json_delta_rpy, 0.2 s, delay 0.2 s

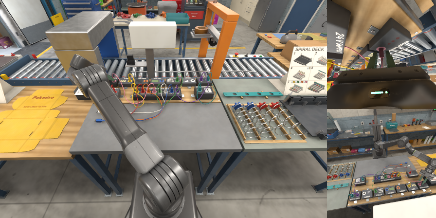R 747 361 915, 44 -50 -75, 75 66 1, 24. Base. Head 0 45. Camera -86 3 1452, 71 0 -71, 0 -100 0

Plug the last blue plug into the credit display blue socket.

{"arm": {"position": {"x": -1.7, "y": 2.2, "z": 9.0}}}
